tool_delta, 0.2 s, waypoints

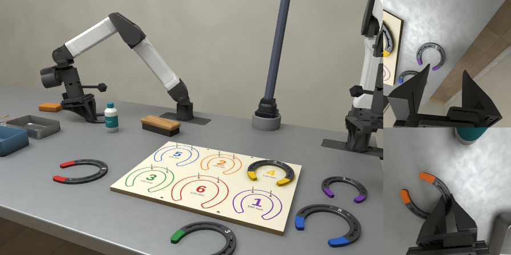R -358 403 1151, 20 98 -5, -29 1 -96, 17. L 421 311 714, -1 100 -7, 99 0 -11, 75. Camera 404, 0 35 94, 100 -1 0

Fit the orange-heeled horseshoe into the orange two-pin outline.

R501500500500500500490 L500500500500500500499
